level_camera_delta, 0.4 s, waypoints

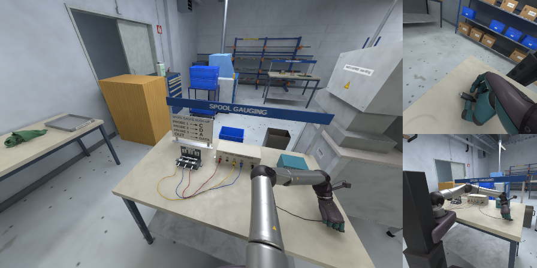R 651 740 315, 31 95 -4, -11 -1 -99, 11, tips 18 29 106, 18 65 108, 6 43 74, -10 40 66, -21 39 59. Base. Camera 746, 0 55 83, 100 0 0

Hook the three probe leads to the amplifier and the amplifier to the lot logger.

R500510500500500500494t500503500i501493500m500500500r500500500l500500500 B500500500
